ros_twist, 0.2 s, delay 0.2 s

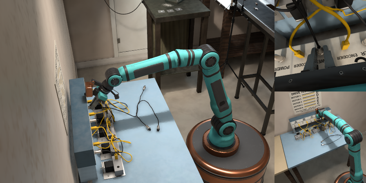R 930 -53 158, 62 -6 -78, 10 99 0, 17. Base. Camera 1071 1379 1283, -22 -77 -59, -95 31 -4

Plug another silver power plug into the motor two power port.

twist: {linear: {x: -0.008, y: 0.000, z: 0.015}, angular: {x: 0.00, y: -0.05, z: 0.00}}
gripper: {position: 0.031}
cmd_vel: {linear: {x: -0.002, y: 0.000}, angular: {z: 0.00}}
